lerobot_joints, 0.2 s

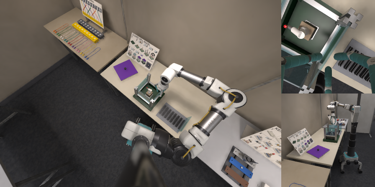R joints 108 27 -107 107 -76 78 2, 414 -1 1125, -1 1 -100, -28 -96 0, 28, tips 0 -20 199, 18 10 199, -17 10 200. Torso joints 493. Base. Head 24 69. Camera 29 17 1992, 33 15 -93, 40 -92 0
{"j1.pos": 108.1, "j2.pos": 26.7, "j3.pos": -106.7, "j4.pos": 106.5, "j5.pos": -76.1, "j6.pos": 77.6, "j7.pos": 2.1, "grip.pos": 16, "thumb_x.pos": 0.0, "thumb_y.pos": -20.4, "thumb_z.pos": 199.0, "index_x.pos": 17.7, "index_y.pos": 10.0, "index_z.pos": 199.2, "middle_x.pos": -17.4, "middle_y.pos": 10.5, "middle_z.pos": 199.6, "t1.pos": 492.5, "forward.pos": 0.0, "left.pos": 0.0, "turn_left.pos": 0.0, "pan.pos": 23.8, "tilt.pos": 68.7}

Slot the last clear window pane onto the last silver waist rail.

{"j1.pos": 109.2, "j2.pos": 28.3, "j3.pos": -106.1, "j4.pos": 107.7, "j5.pos": -75.2, "j6.pos": 78.6, "j7.pos": 1.7, "grip.pos": 25, "thumb_x.pos": 0.0, "thumb_y.pos": -30.4, "thumb_z.pos": 200.0, "index_x.pos": 25.7, "index_y.pos": 15.0, "index_z.pos": 200.2, "middle_x.pos": -26.4, "middle_y.pos": 14.5, "middle_z.pos": 199.6, "t1.pos": 492.5, "forward.pos": 0.0, "left.pos": 0.0, "turn_left.pos": 0.0, "pan.pos": 23.8, "tilt.pos": 68.7}
